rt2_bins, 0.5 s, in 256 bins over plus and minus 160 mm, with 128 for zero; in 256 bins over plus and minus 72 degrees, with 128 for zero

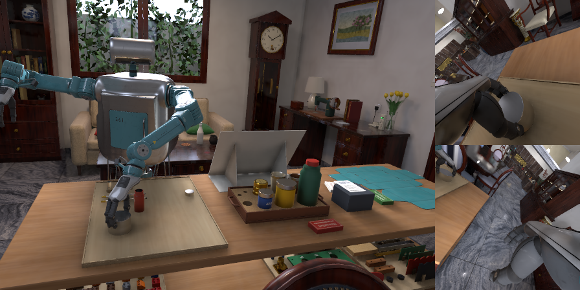R 468 -360 1093, 0 0 -100, 98 18 0, 67, tips 16 6 124, 24 87 125, 7 88 126. L 685 227 873, 0 0 -100, -100 9 0, 65, tips 15 -8 125, 24 -89 125, 6 -88 125. Base. Camera 1508 661 1391, -95 -15 -28, -17 98 6

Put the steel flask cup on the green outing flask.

0 128 128 128 128 128 128 77 128 128 128 128 128 128 128 128 128 128 128 152 128 128 128 123 128 128 128 128 128 128 128 128 128 128 128 128
